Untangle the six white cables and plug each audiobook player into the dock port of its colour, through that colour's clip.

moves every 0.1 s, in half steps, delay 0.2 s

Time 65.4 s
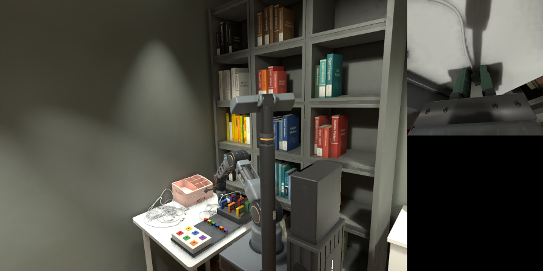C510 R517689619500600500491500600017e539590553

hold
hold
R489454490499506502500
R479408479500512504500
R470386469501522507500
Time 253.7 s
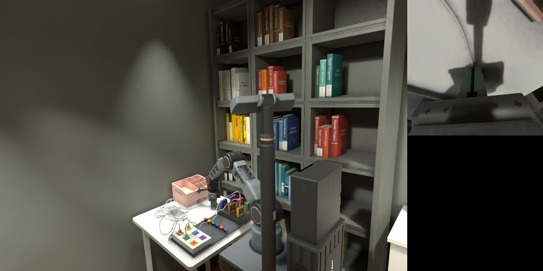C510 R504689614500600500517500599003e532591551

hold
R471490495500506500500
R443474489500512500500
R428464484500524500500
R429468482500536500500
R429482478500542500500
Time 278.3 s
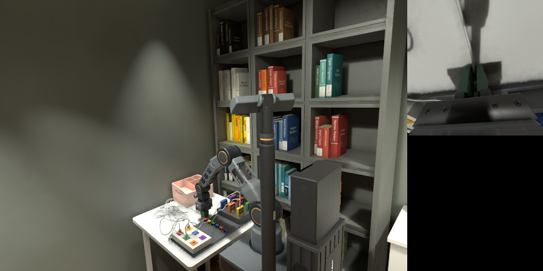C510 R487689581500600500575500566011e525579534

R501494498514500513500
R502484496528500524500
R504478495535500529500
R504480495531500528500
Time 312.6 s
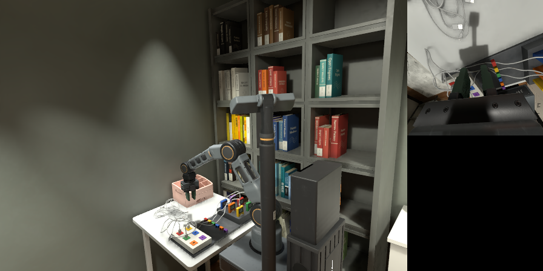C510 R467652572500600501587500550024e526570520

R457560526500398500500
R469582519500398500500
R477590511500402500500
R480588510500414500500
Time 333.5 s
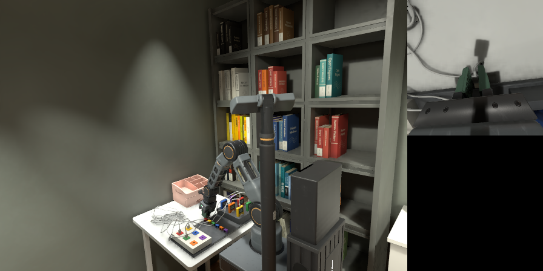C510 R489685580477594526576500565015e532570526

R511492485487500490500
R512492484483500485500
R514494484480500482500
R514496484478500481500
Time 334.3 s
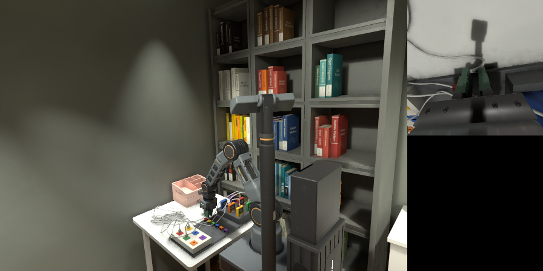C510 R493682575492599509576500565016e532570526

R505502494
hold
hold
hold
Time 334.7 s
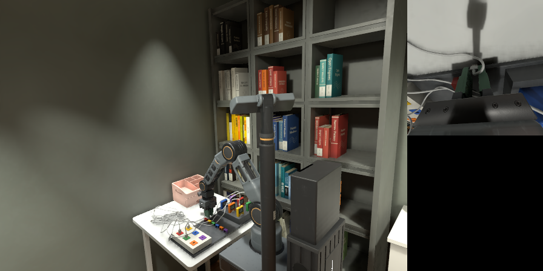C510 R494682573500600500576500565016e531571527

R501500498498500499490
R499500502
R486498516500500500500
R475496530
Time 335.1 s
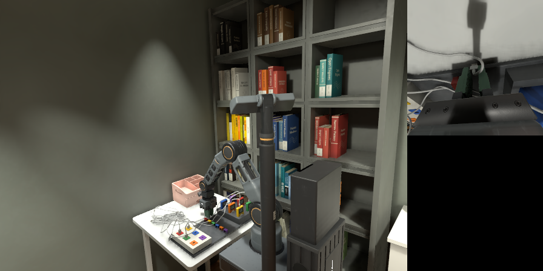C510 R494682573500600500576500565015e531571527

R479496526
hold
R499498502
hold
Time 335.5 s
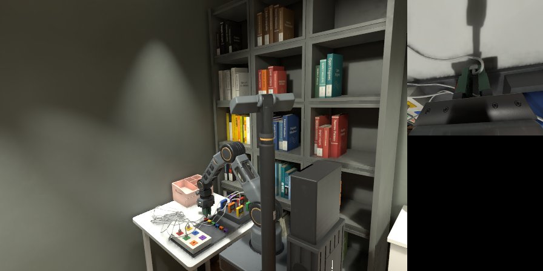C510 R491682577500600500576500565015e529573529

hold
hold
R500506500500500500509
R500512500
R500516500
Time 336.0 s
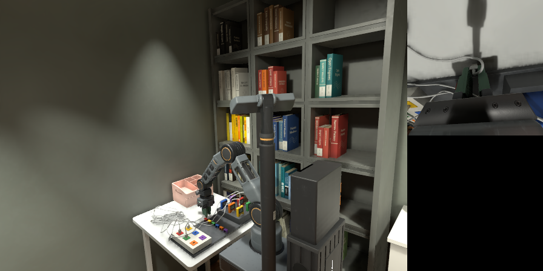C510 R491681578500600500576500565015e529573529

R500516500
hold
R501510498
hold
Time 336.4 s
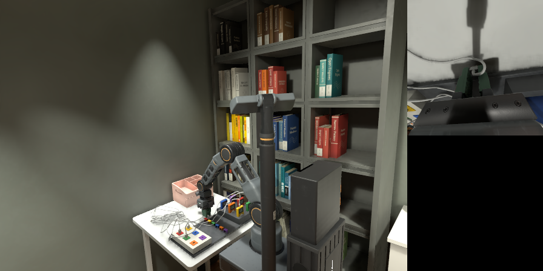C510 R490684578500600501576500565016e528574530

hold
R501502498498500499490
R501498498
R501480498
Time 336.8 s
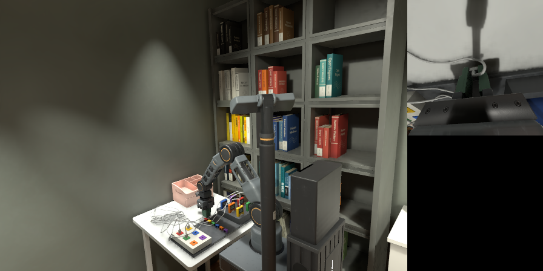C510 R490684578500600501576500565015e528574530

R500462500
R500452500
R500456500
R500470500
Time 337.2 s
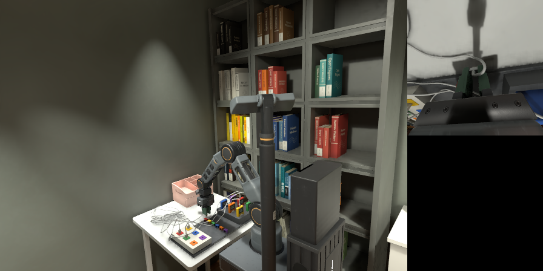C510 R491679578500600500576500565015e529573529

hold
hold
hold
hold
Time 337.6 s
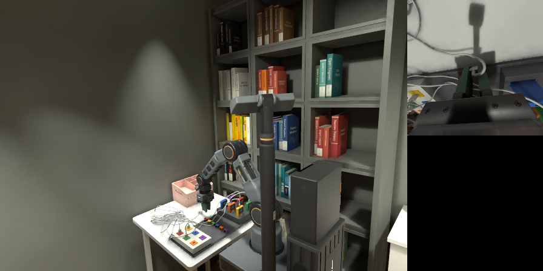C510 R491674578500600500576500565015e531570526

R505514494500500500508
R510528489
R513536486
R512532488
R509526491
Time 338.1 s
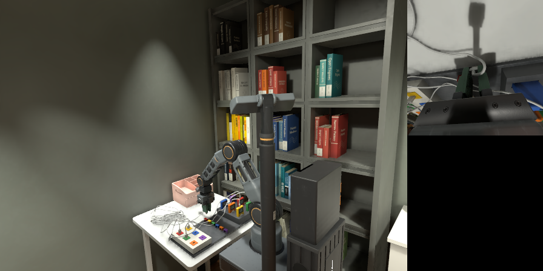C510 R492677576500600500576500565015e531571527

R506518492
R506510492
R509500491
R509496491
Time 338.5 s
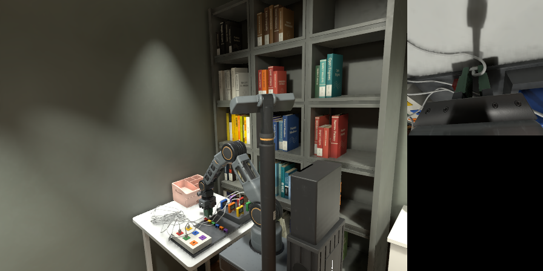C510 R493683574500600500576500565015e530572528

R510498487
R509500491
hold
hold
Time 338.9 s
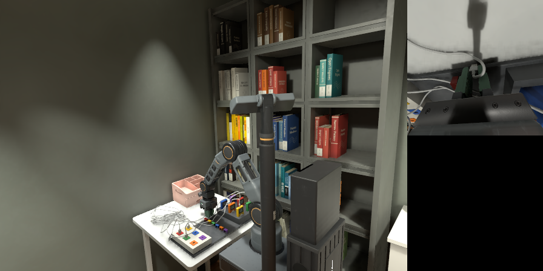C510 R495682572499600501576500565016e531570526

R502500496498500499490
hold
R499496502
R495490506
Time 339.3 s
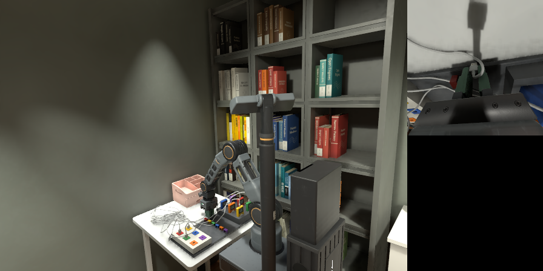C510 R495682572499600500576500565015e532570526

R495478506
R496468505
R499464502
R499466502
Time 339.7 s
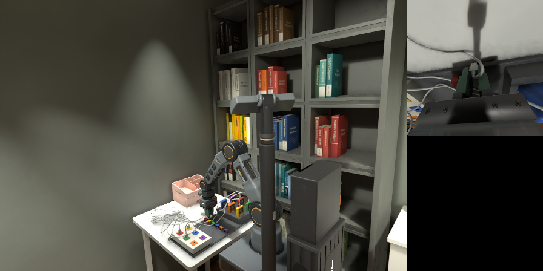C510 R495680573500600500576500565015e532570526

R499478502
hold
hold
hold
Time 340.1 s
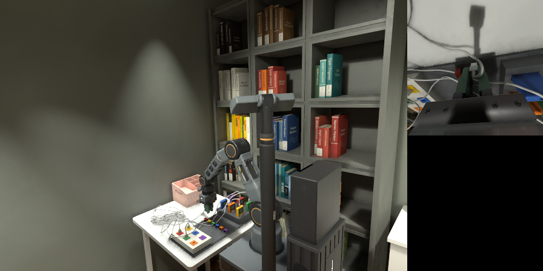C510 R494674573500600500576500565015e534568523

hold
R495462487
R491424472502500501500
R488406459504500502500
R491422454504500502500
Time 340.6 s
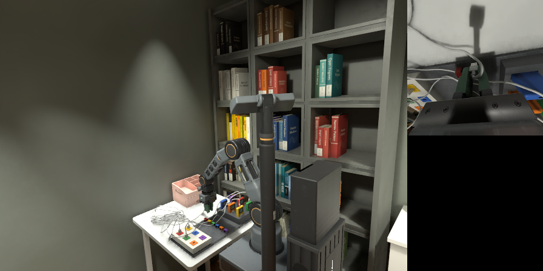C510 R494671573500600500576500565015e535567522

R493444439505500504500
R498468418505500504500
R500484405505500504500
R500492401505500504500
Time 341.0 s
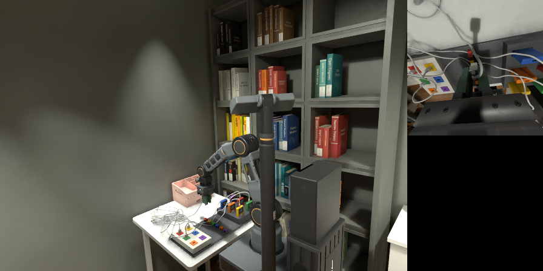C510 R492655563498600503576500565015e543560509

R501494399505500504500
R498498400504500506500
R490512407504500506500
R480530414503500503500
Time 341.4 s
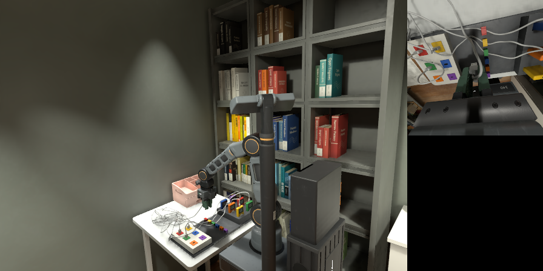C510 R492652542495600507576499565015e552557496

R473546421501500503500
R470556431
R473558454
R477554478
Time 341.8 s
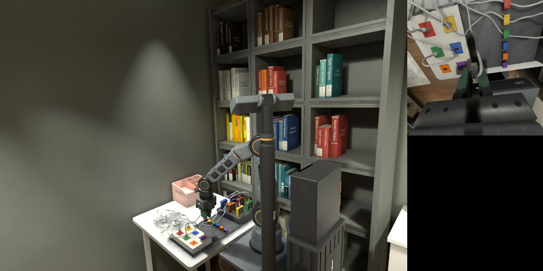C510 R489657524492599510576500565015e556557493

R480538500
R477522511
R474510519
R470504521
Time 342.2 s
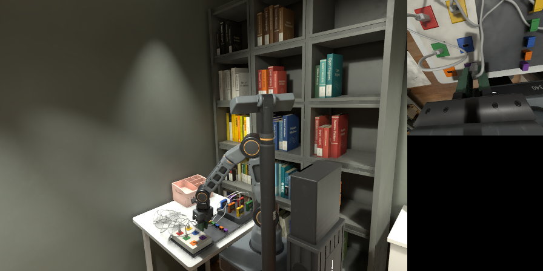C510 R484668518492599510576500565015e545558496

R469500523
R471498520
R485496508
R498494499
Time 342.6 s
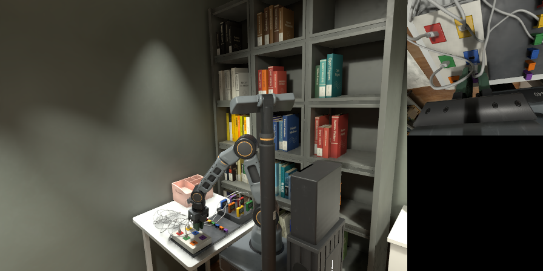C510 R478669522491599509576500565015e539559498

hold
hold
hold
hold
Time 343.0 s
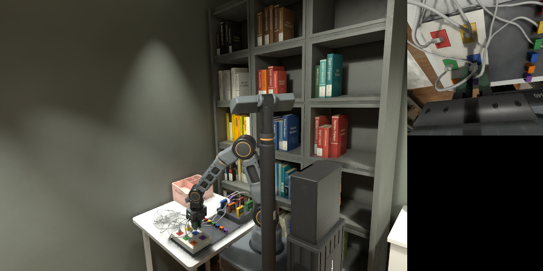C510 R477668523491599510576500565015e538560499

hold
R501504498509498495500
R501508498519498491500
R499510497524498487500
R499510497523500489500
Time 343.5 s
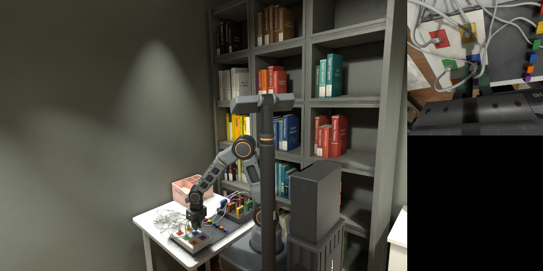C510 R477669523493599514575496566015e538560498

R499510497514500493500
R501512498
R500508500
hold
